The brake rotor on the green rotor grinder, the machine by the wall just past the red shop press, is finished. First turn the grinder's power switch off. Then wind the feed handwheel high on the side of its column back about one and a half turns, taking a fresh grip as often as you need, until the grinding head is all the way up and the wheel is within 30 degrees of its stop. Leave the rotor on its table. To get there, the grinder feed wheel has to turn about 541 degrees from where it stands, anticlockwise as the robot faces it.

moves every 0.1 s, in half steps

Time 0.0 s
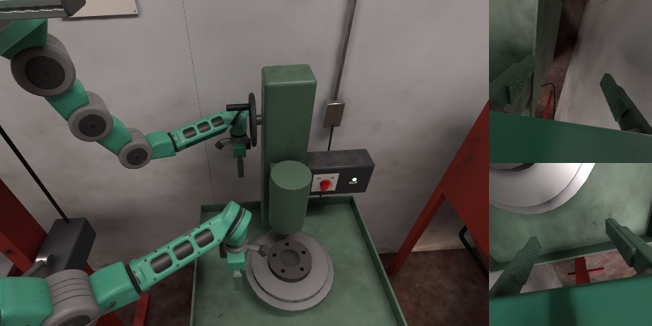C543 R489715360500600500506500400104e412641306 L489715475500600500494500600104e409644425

hold
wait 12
L491500487500512500460
L478502474500528500460
L457504459500552500460
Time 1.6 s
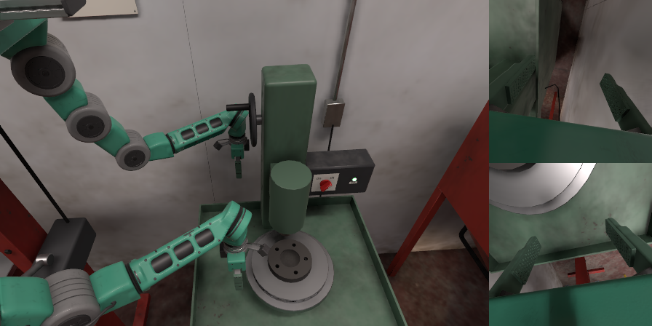C543 R489715360500600500506500400104e412641306 L487715472500600500504500600104e407645423

L441504451500572500500
L430504449500582500500
L427502451500586500460
L429498455500586500460
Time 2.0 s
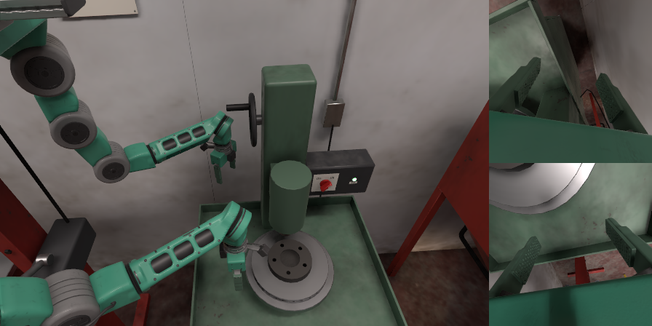C543 R489715360500600500506500400104e412641306 L473715462501600500558499582083e392649413

L432498455499582502460
L438500459499570502460
L453498470499554502465
L475498484500530500500
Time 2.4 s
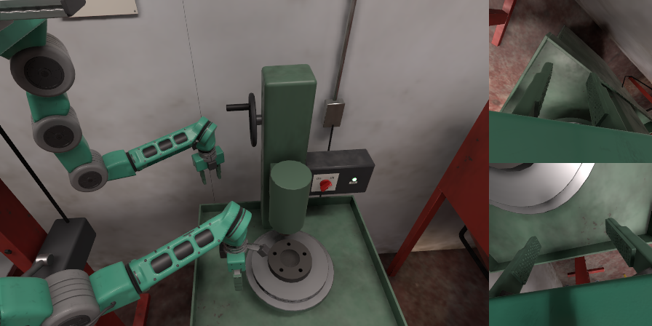C543 R489715360500600500506500400104e412641306 L460715454500600500591500542047e379648405

L492500495500512500500
hold
hold
hold
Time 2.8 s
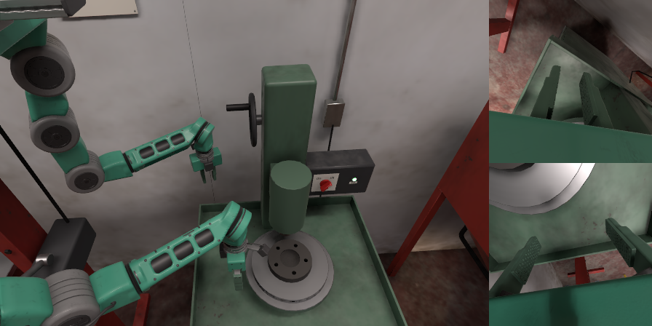C543 R489715360500600500506500400104e412641306 L459715454500600500593500537030e378648405

hold
hold
hold
hold
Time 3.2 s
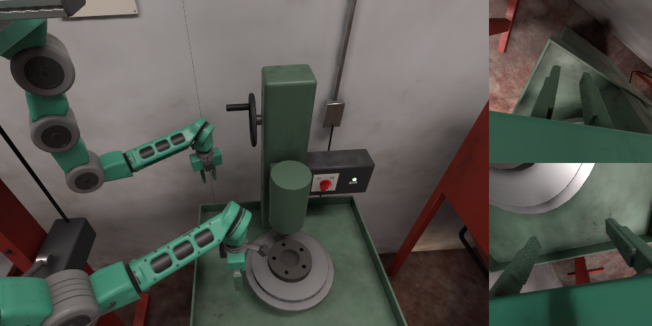C543 R489715360500600500506500400104e412641306 L459715454500600500593500537030e378648405

B501498499
B503491496
B507480492
B511468487
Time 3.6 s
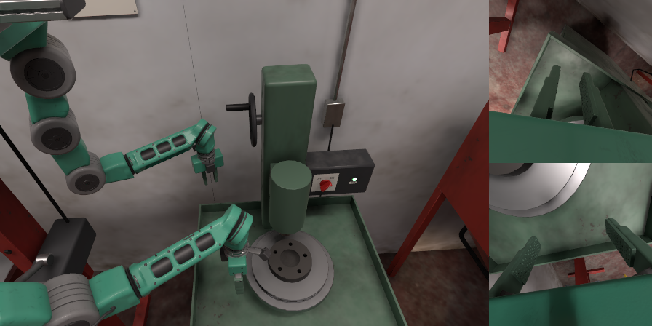C543 R490715355500600500505500400104e413641301 L461715449500600500593500536030e380648401

B515457483
L502500497 B518449480
B520444477
B520440475
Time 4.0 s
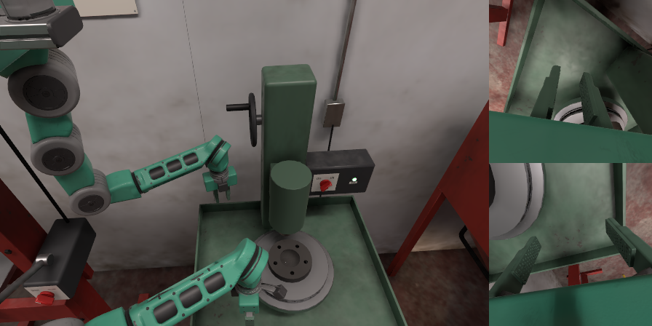C543 R498715333500600500500500400104e419641280 L474715428500600500595500532030e391648381

B520439475
B520441476
B519445478
B517452481
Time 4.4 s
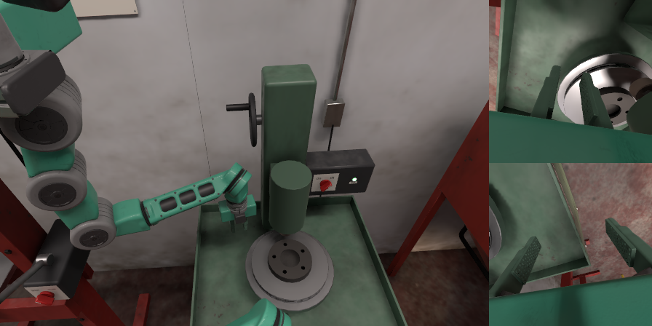C543 R507715295500600500492500400104e423641252 L491715392500600500597500524030e403648355

B513461484
B510471488
B506483493
hold
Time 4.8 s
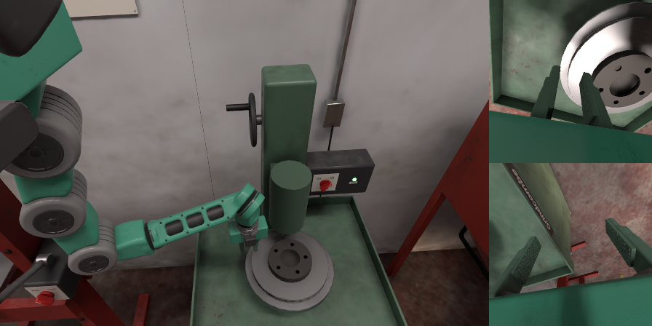C543 R510715278500600500488500401104e425641238 L497715375500600500598500520030e409648342

hold
hold
hold
hold
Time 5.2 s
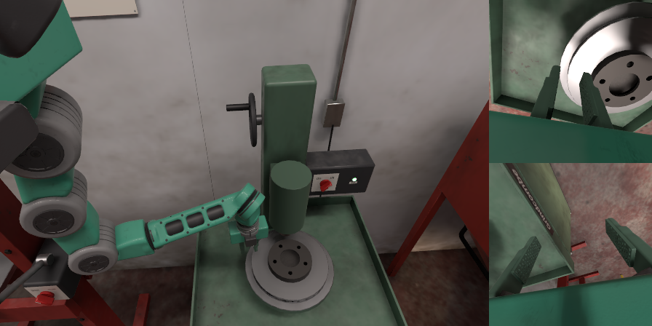C543 R510715278500600500488500401104e425641238 L498715375500600500598500520030e409648342

hold
hold
hold
hold
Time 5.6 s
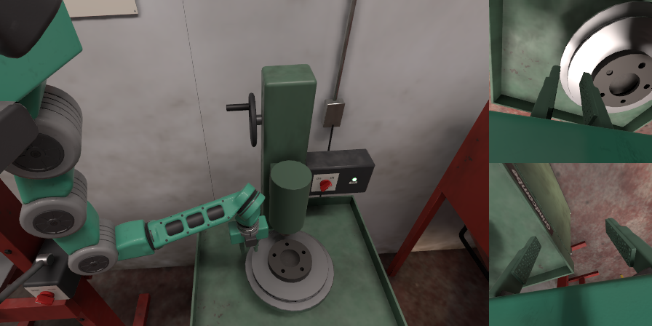C543 R510715278500600500488500401104e425641238 L498715375500600500598500520030e409648342

hold
hold
hold
hold
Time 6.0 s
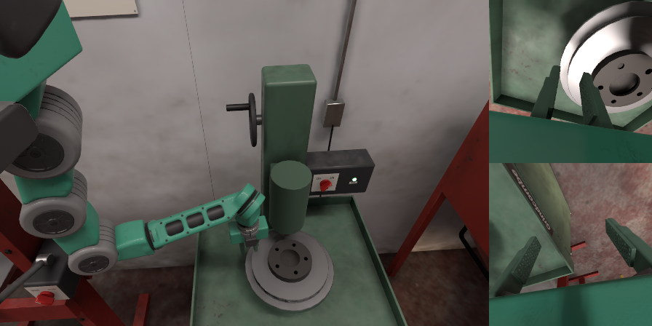C543 R510715278500600500488500401104e425641238 L498715375500600500598500520030e409648342

hold
R500498500e500506500 L500498500e500508500
Re498514499 Le500514500
Re498520499 Le500520500
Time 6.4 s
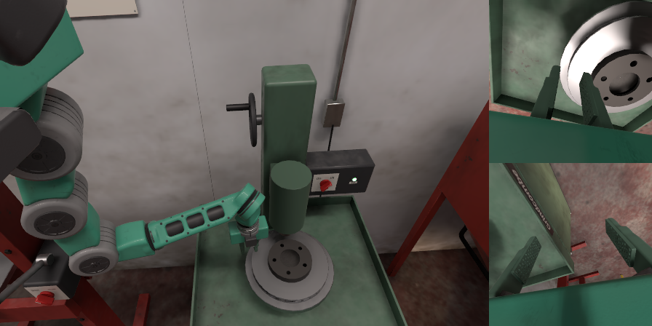C543 R510715278500600500488500401104e425642238 L498714375500600500598500520030e409650342

Re498522499 Le500522500
Re500524500 Le500528500
Re500528500 Le502530501
Re500530500 Le502534501
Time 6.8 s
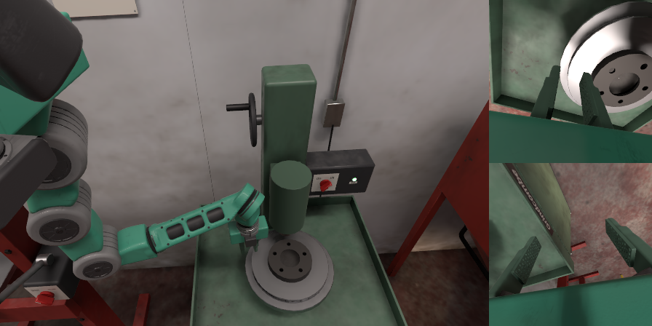C543 R510715278500600500488500401104e424648238 L498714375500600500598500520030e409655342

Re500532500 Le503536502
Re502532501 Le503536502
Re502532501 Le505534503
Re502528501 Le506532502
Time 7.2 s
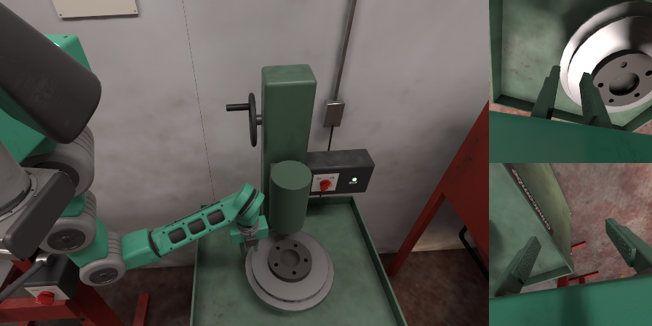C543 R510714278500600500488500401104e424655238 L498714375501600500598499520030e409663342

Re502526501 Le506530502
Re503524502 Le506530502
Re504524500 Le508528503
Re503524502 Le508528503
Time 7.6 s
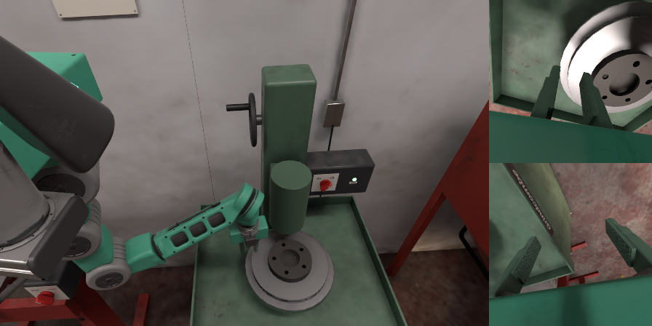C543 R510714278501600500488500401104e425660238 L497714375500600500598500520030e410669342

Re504524500 Le508526503
Re504522500 Le508524503
Re504520500 Le508522503
Re504516500 Le506520502
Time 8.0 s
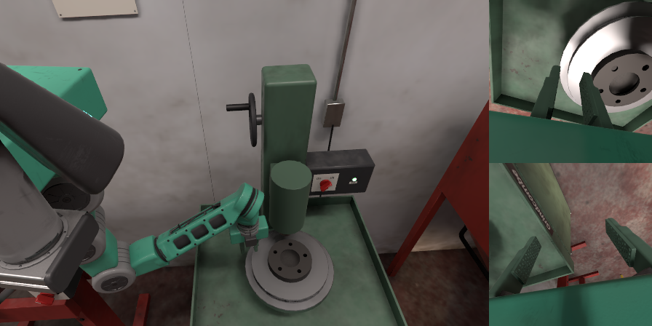C543 R510714278500600500488500401104e425665238 L498714375500600500598500520030e412675343

Re504514500 Le506518502
Re504514500 Le506516502
Re504514500 Le506516502
Re504512500 Le506514502
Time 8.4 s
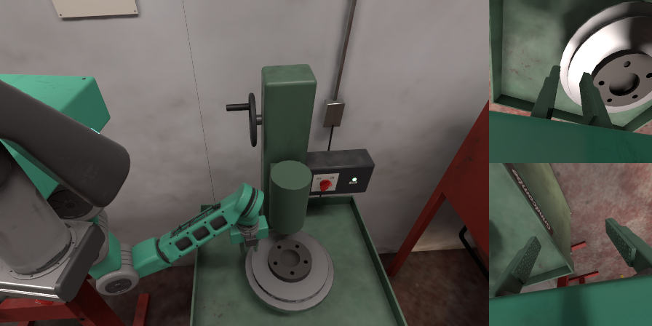C543 R510714278500600500488500401104e426668238 L498714375500600500598500520030e413678343

Re503510499 Le504512500
Re503508499 Le504510500
R500502500e503508499 L500502500e504510500
Re503508499 Le504510500
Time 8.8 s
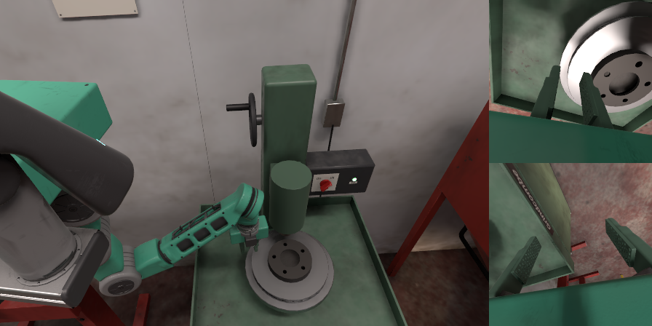C543 R510714278500600500488500401104e426670239 L498714375500600500598500520030e413681343

Re503508499 Le504510500
Re503508499 Le504508500
Re503506499 Le503508499
Re503504499 Le503506499
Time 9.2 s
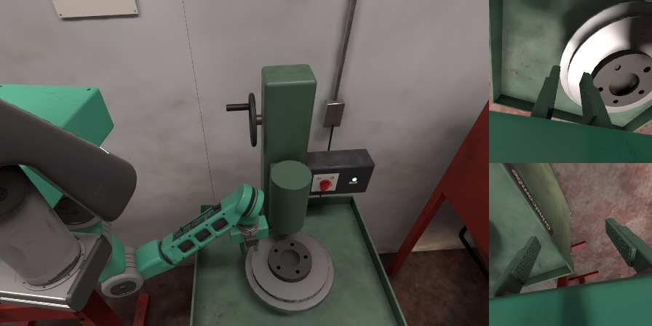C543 R510714278500600500488500401104e426672239 L498714375500600500598500520030e414683344

Re502504501 Le503504499
Re502504501 Le503502499
hold
Re499500502 Le500502500
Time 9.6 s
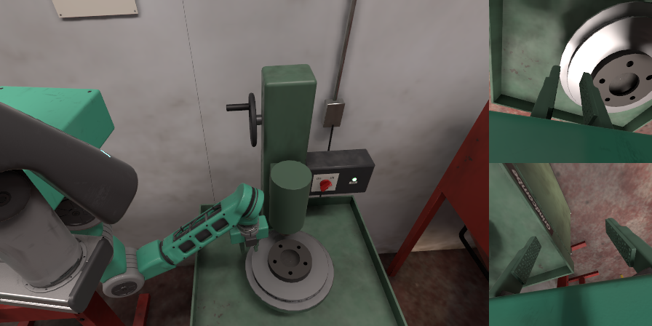C543 R510715278500600500488500401104e426672239 L498714375500600500598500520030e414683344

hold
hold
hold
hold
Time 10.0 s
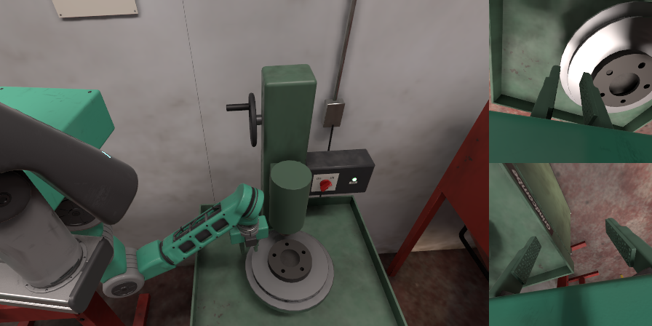C543 R510715278500600500488500401104e426672239 L498714375500600500598500520030e414684344

hold
L509500489508512503500
L522498476517528503500
L541500469527550510500
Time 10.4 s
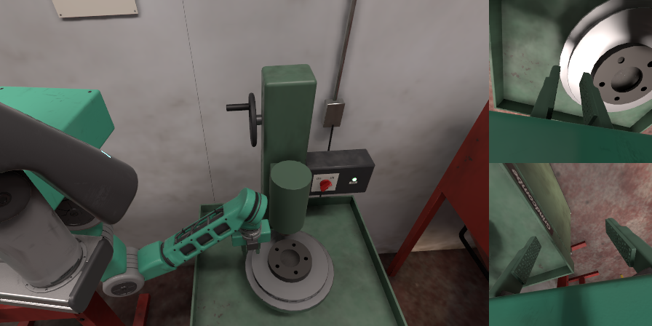C543 R510715278500600500488500401104e426672239 L500714373499600506599500510030e415683344

L554502470534570514500
L565500475535580520500
L566500482535582527500
L569496492535582531500
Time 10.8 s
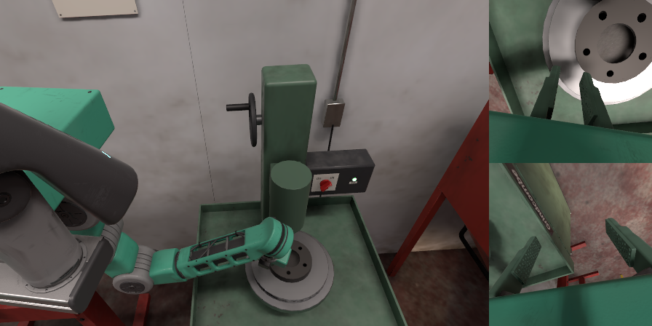C543 R510715278500600500488500401104e426672239 L511715368496596529592515464030e425682345

L571490500534578536500
L575484509533574542500
L578482519533572549500
L578478530532570554500
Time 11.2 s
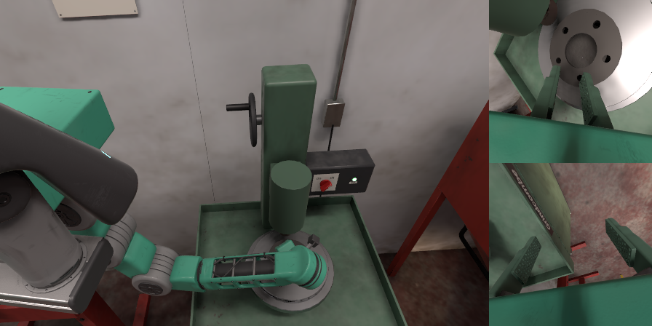C543 R510715278500600500488500401104e426672239 L528712369494581558544555429030e440679342

L576476536529568559500
L573474541526562564500
L568474545522558566500
L563474549520556569500
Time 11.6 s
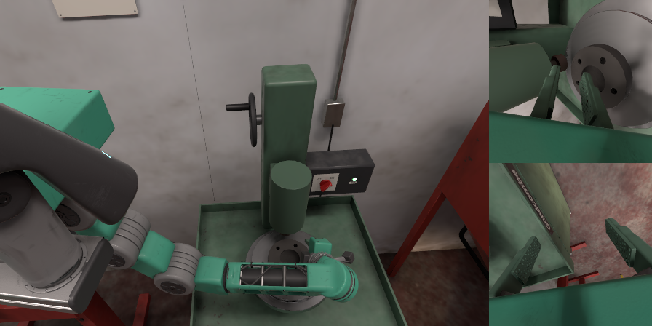C543 R510715278500600500488500401104e426672239 L543707375492565575486574434030e456672340

L558474551519552571500
L552474552517550574500
L551472554517548577500
L543474556517542577500
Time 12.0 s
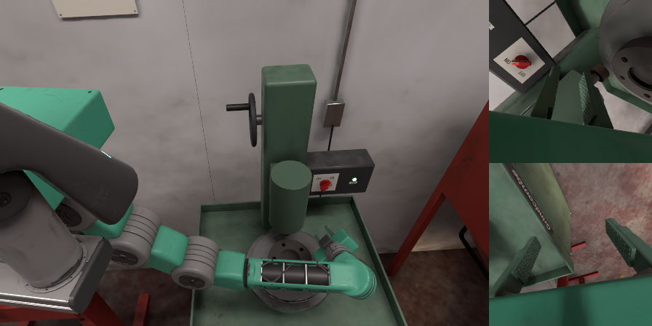C543 R510715278500600500488500401104e426672239 L557700387492547588422553465030e468664340

L536474558518540580500
L528472560519536583500
L519472559520530584500
L510472563523526583500
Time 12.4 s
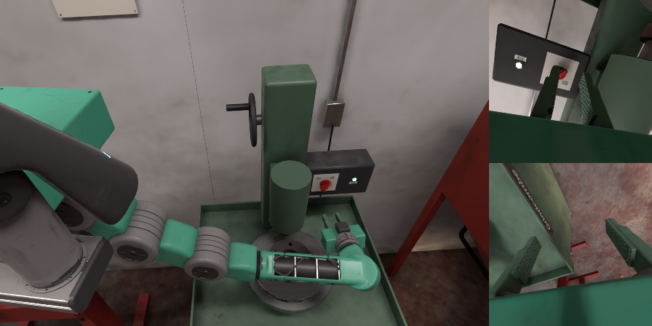C543 R510715278500600500488500401104e426672239 L563695397493531595401507491030e475658342

L504472564524522586500e507496519
L498474560524514582500e507496519
L496476554522508573500e507494519
L497484543517504556500
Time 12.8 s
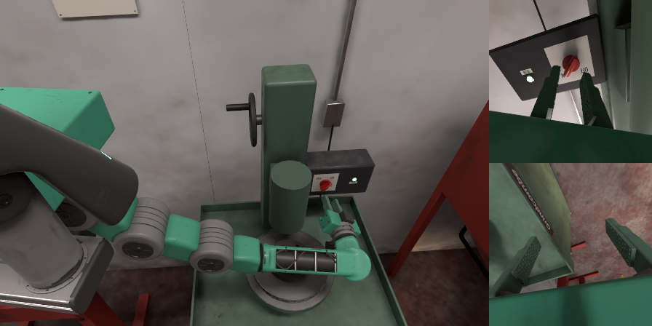C543 R510715278500600500488500401104e426673239 L564688412494506600418443499030e477657346

L499492528510502540500
L499496513505502522500
L500498504
hold
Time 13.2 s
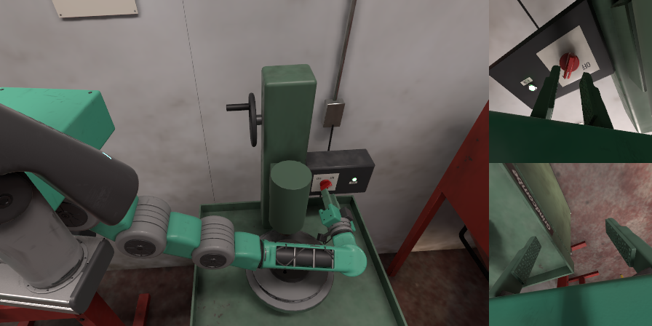C543 R510715278500600500488500401104e426673239 L563687416495500600430429497030e477656348

hold
hold
hold
hold
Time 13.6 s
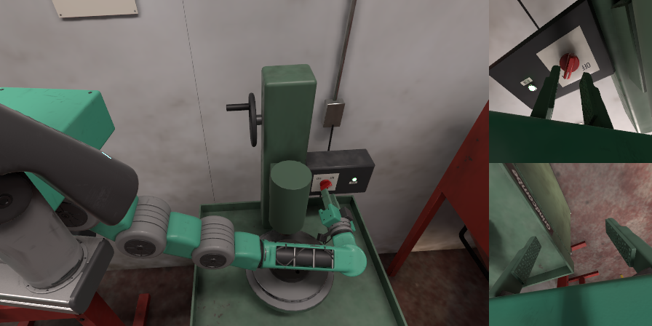C543 R510715278500600500488500401104e426673239 L563687416495500600429429497030e477656348

hold
hold
hold
hold
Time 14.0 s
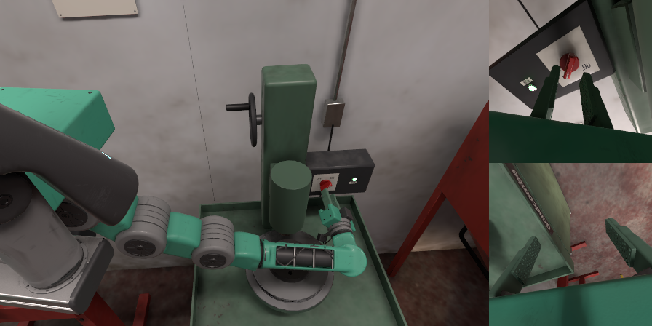C543 R510715278500600500488500401104e426673239 L563687416495500600429429497030e477656348

hold
hold
hold
hold
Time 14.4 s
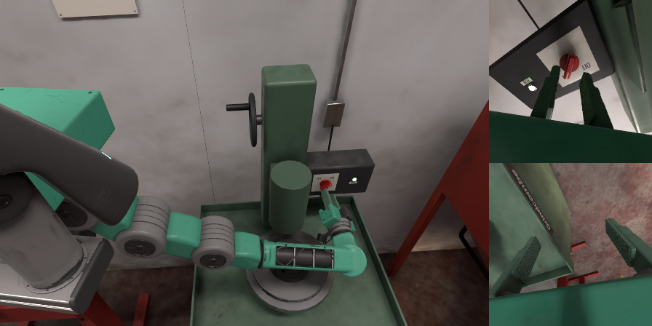C543 R510715278500600500488500401104e426673239 L563687416495500600429429497030e477656348

hold
hold
hold
hold
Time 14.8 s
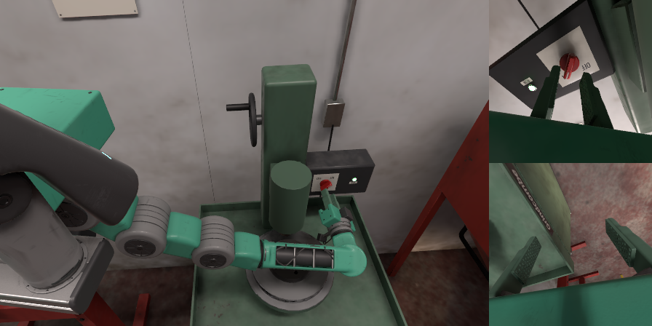C543 R510715278500600500488500401104e426673239 L563687416495500600429429497030e477656348

hold
L499500523
L500500545
L500500549
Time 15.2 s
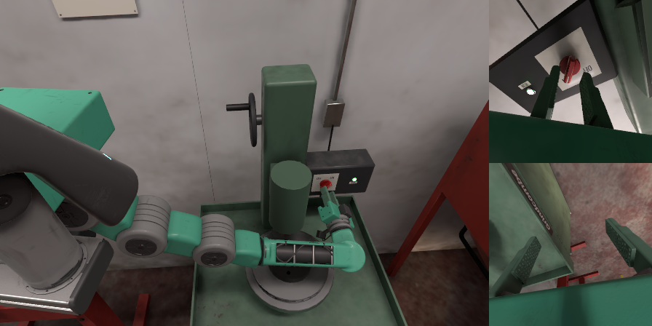C543 R510715277500600500488500401104e426673239 L563687420495500600429429497030e478656350

L500500538
L499502521
hold
L500500500
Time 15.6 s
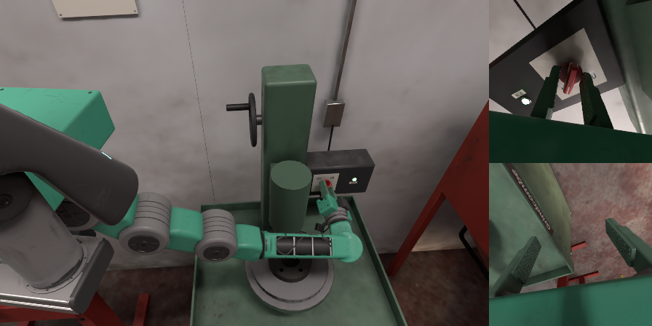C543 R510715278500600500488500401104e426673239 L563687426495500600429429497030e478655352

hold
hold
hold
hold
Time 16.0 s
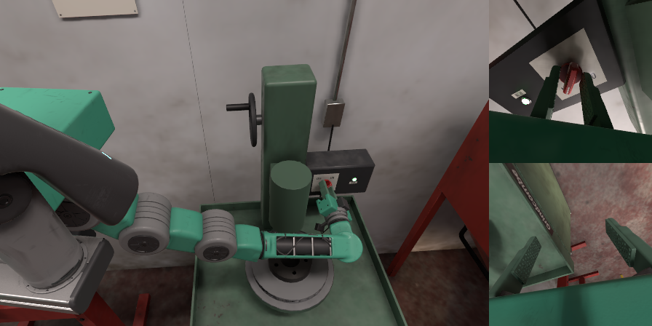C543 R510715278500600500488500401104e426673239 L563687426495500600429429497030e478655352

hold
hold
L500500500500500500469
hold
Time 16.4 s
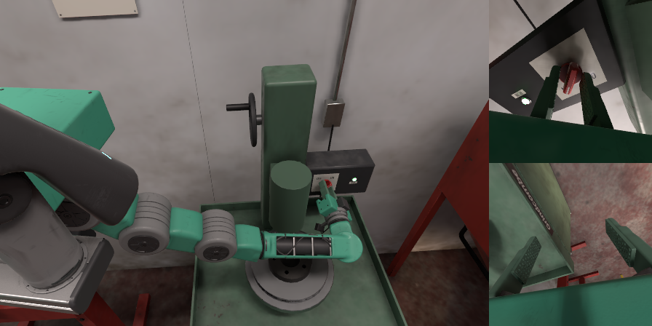C543 R510715278500600500488500401104e426673239 L563687426495500600429429497030e478655352

hold
hold
hold
hold
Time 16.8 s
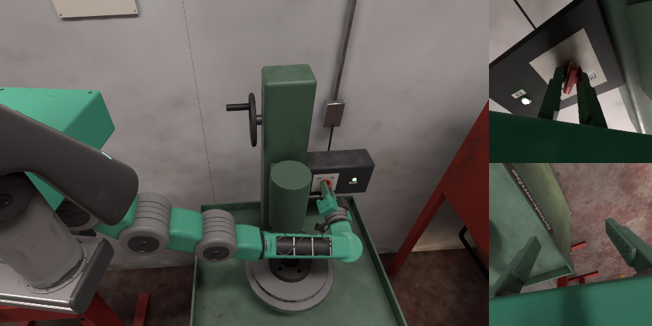C543 R510715278500600500488500401104e426673239 L563687426495500600429429497017e478655352

hold
hold
hold
hold
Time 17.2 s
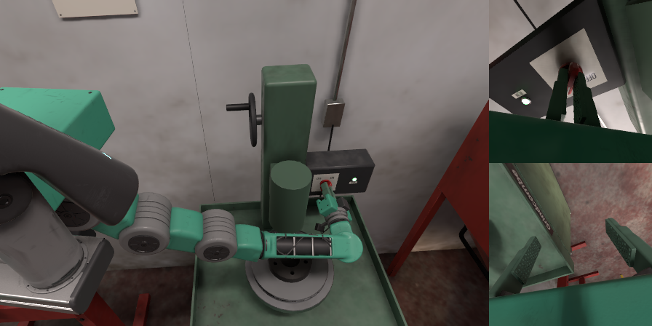C543 R510715278500600500488500401104e427673239 L563687426495500600429429497011e478655352

hold
L500498500501500487500
L500498500502500463500
L500498500504500434500
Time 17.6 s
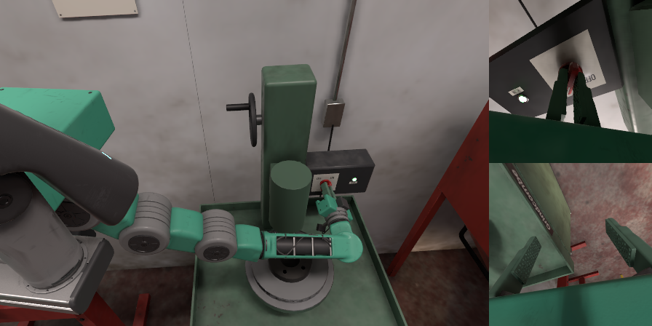C543 R510715278500600500488500401104e426673239 L563687426495500600421438496010e478655352

L500498500506500409500
L500500500507500396500
L500500500507500391500
L500500500507500396500
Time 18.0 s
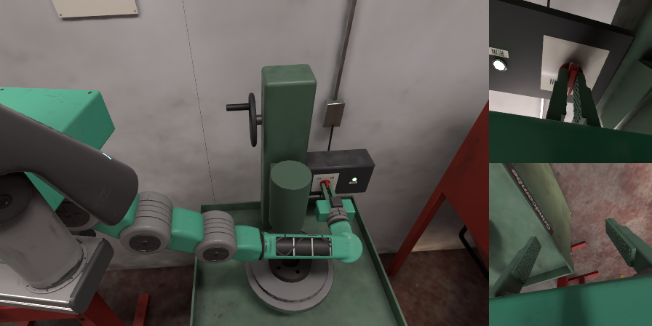C543 R510715278500600500488500401104e426673239 L563687426495500600400507495010e478656352

L500500500507500396500
L500500500506500409500
L500500500504500427500
L500500500503500454500
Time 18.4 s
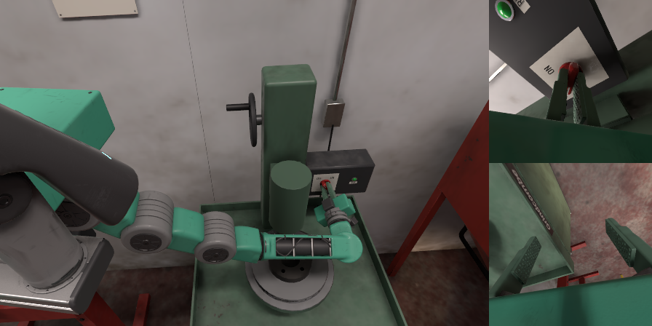C543 R510715278500600500488500401104e426673239 L563687426495500600422562496010e477657352

L500500500501500479500
hold
hold
hold
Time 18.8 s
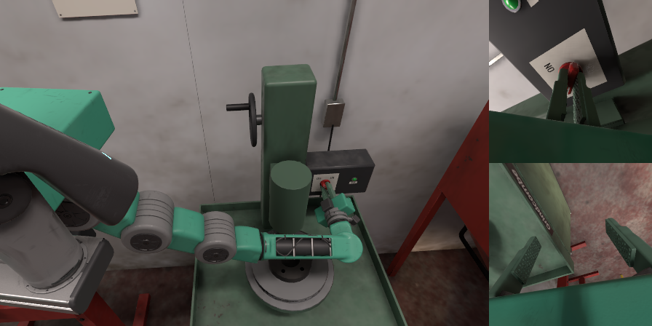C543 R510715278500600500488500401104e426673239 L563687426495500600430571496010e478657352

hold
hold
hold
hold
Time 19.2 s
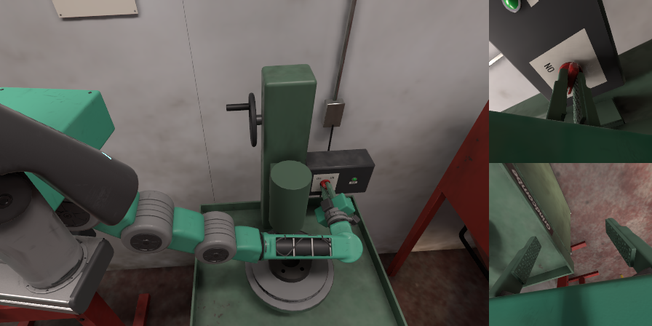C543 R510715278500600500488500401104e426673239 L563687426495500600430571496010e478657352

L500498500500500493533
hold
hold
hold
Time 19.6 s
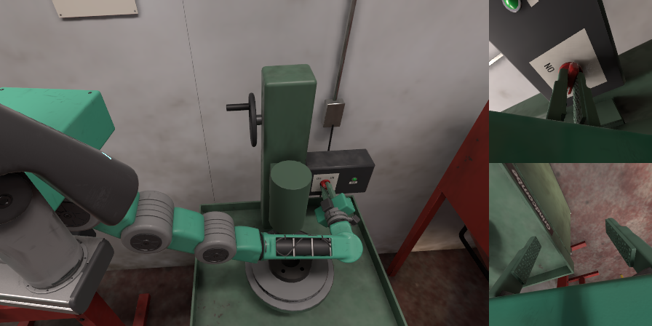C543 R510715278500600500488500401104e427673239 L563687426495500600430571496010e478657352

hold
hold
hold
L500502500500500500500
